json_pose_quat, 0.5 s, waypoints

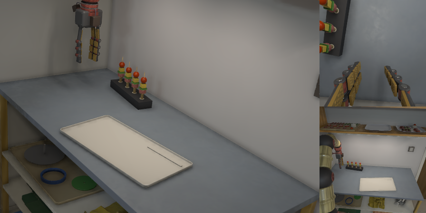R 635 339 142, 0 0 -100, -93 -37 0, 55. Base. Camera 122 -1260 691, 43 81 -40, 90 -42 12
{"arm": {"position": [0.635, 0.339, 0.142], "rotation": [0.000, 0.827, -0.563, -0.002], "gripper": 0.055}, "base": [0.000, 0.000, 0.000]}

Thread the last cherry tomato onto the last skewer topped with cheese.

{"done": true}
